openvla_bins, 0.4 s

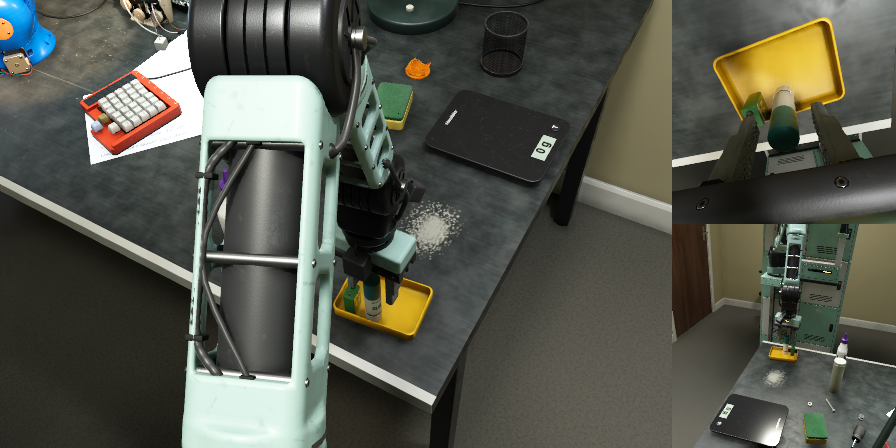R 52 87 960, 8 63 78, 85 36 -38, 50. Camera 885, -8 -63 -78

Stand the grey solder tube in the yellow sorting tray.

120 95 105 131 126 121 196
